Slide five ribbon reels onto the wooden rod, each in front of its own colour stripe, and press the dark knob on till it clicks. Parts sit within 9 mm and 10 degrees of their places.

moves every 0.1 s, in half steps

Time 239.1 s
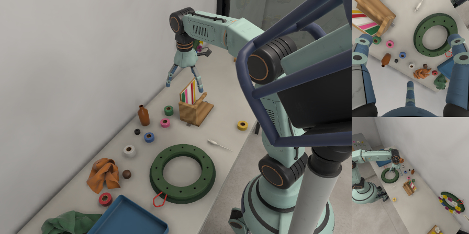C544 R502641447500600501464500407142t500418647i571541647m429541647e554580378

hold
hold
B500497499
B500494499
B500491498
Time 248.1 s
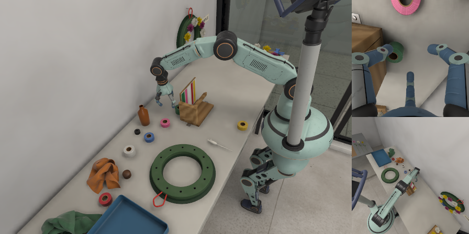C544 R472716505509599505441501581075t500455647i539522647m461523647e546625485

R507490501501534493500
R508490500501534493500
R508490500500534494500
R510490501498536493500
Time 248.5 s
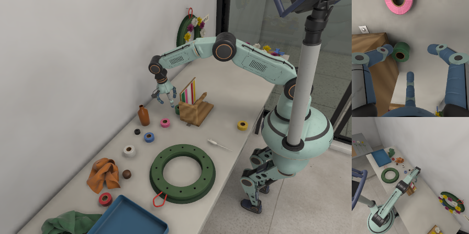C544 R473714505515599502464503593075t500455647i539522647m461523647e545626486

R510492501500536492500
R510494501501534493500
R510494501501534493500
R511494503500536494500
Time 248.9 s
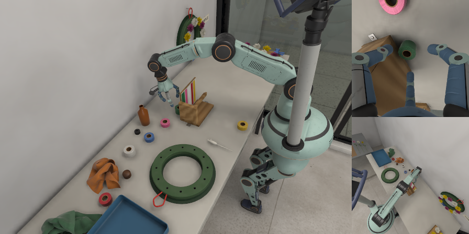C544 R476712505520598497491505599075t500455647i539522647m461523647e545628487

R516496504500534494500
R528506505500522494500
R540518505500512497500
R530522504500506500500
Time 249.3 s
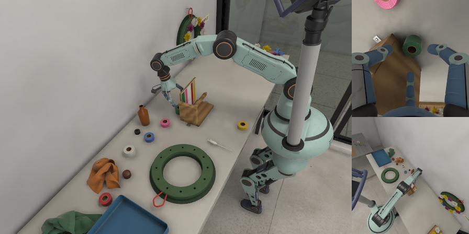C544 R482714506523597493510505599075t500455647i539522647m461523647e547625489

R514524503
R504516501
hold
hold
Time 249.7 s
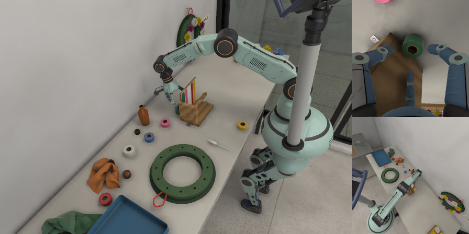C544 R484717506522597493511505599075t500455647i539522647m461523647e548624489

R504506501
R507518501
R509534503500500497500
R509548503
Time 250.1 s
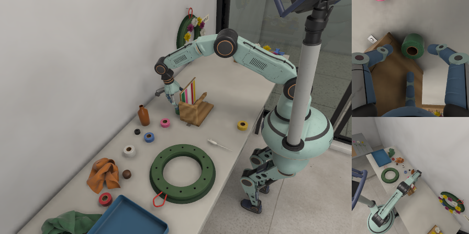C544 R485721506523597493511505599075t500455647i539522647m461523647e547625490

R504548501
R500538500t500505500i495497500m504498500
R500528500
R500520500t500505500m504497500
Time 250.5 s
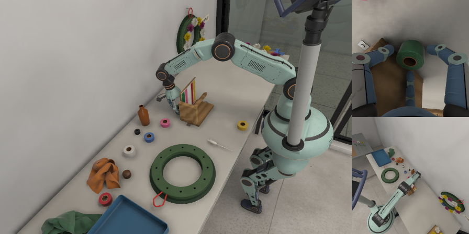C544 R486730506524597493511505599069t500458647i536521647m463521647e545629490

R500510500t500505500i495497500m504497500
Rt500505500i495497500m504497500
Rt500505500i495497500m505498500
Rt500505500i495497500m505498500
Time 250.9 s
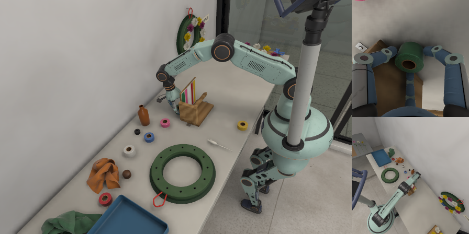C544 R486731507524597493511504599057t500463647i531518647m467518647e545630491

Rt500505500i495497500m505498500
Rt500501500i498499499m501499500
Rt500506498i490495496m509495497
Rt500513496i483490493m517490494
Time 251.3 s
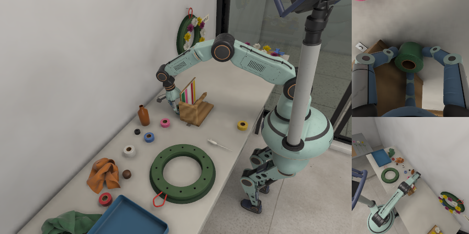C544 R486731506524597493511504599053t500466647i529517647m469518647e545630490

Rt500517494i478487491m522487491
Ri479488491
R500498500
R500488500i480489492
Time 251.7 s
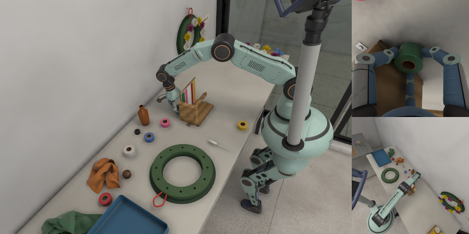C544 R486731506524597493511505599051t500467646i528516646m470517646e545630491

R500472500500498500500
R500448508500496503500
R502428518499496507500
R506424528496490516500
